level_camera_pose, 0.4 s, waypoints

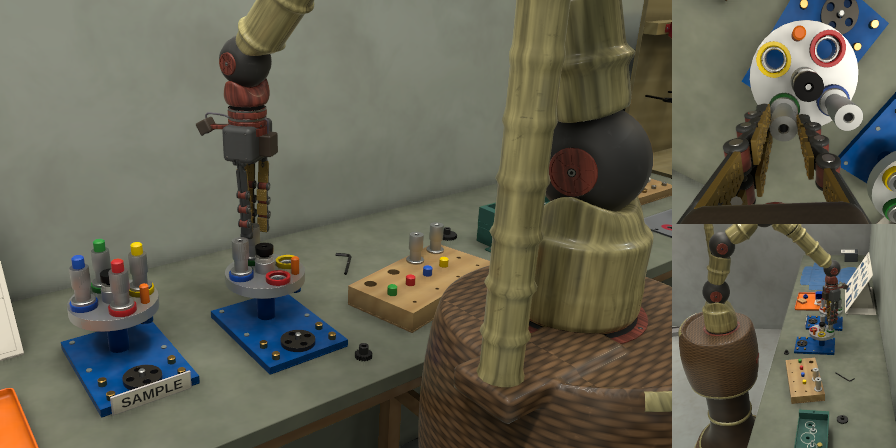R -142 443 1101, 0 100 0, -32 0 -95, 26. Base. Camera 618, 0 37 93, 100 -1 0
R465611525500600500468500405026 B500500500

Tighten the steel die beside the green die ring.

R465611525500600500450500413036 B500501501
